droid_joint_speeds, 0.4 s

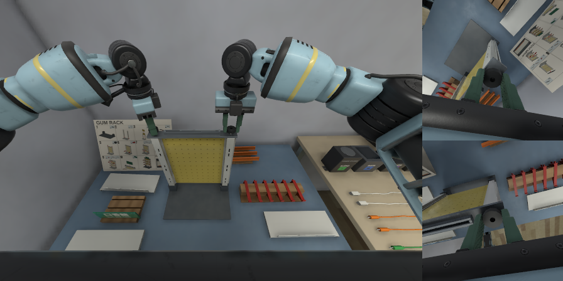R joints 111 19 -85 84 97 -99 67, 494 -68 412, 0 0 -100, -3 -100 0, 31. L joints 109 37 -83 93 -84 101 -9, 493 196 411, 0 0 -100, 91 42 0, 29. Torso joints 499. Base. Head 0 43. Camera 121 0 708, 73 0 -69, 0 -100 0

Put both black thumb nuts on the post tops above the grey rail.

[0.05, 0.01, -0.07, 0.01, 0.04, 0.05, 1.81, 1.00, -0.07, 0.00, 0.08, 0.01, -0.05, 0.04, -2.03, 1.00, 0.001, 0.000, 0.000, 0.000, 0.00, 0.00]
